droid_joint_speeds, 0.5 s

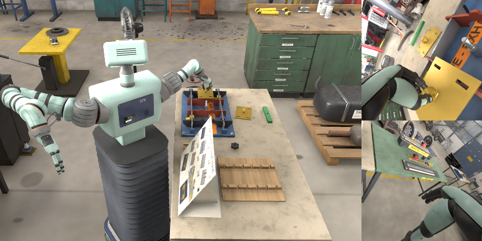R joints 91 147 -71 135 134 -73 33, 256 -428 356, 0 0 -100, 100 0 0, 81, tips 13 -10 103, 18 89 104, 3 90 105. L joints -44 15 97 97 90 -100 -14, -206 666 109, -24 10 -97, -65 -75 9, 6, tips 14 -31 104, 19 -50 103, 3 -48 102. Torso joints 319. Base. Camera 1233 -571 1151, -67 48 -57, 58 81 0

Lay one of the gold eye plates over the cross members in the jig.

[0.00, 0.00, 0.00, 0.00, 0.00, 0.00, 0.00, 0.00, 0.000, 0.000, 0.000, 0.000, 0.000, 0.000, 0.000, 0.000, 0.000, 0.04, -0.02, -0.01, -0.02, -0.06, 0.05, -0.06, 1.00, 0.000, 0.000, 0.000, 0.000, 0.000, 0.000, 0.000, 0.000, 0.000, 0.000, 0.000, 0.000, 0.000]
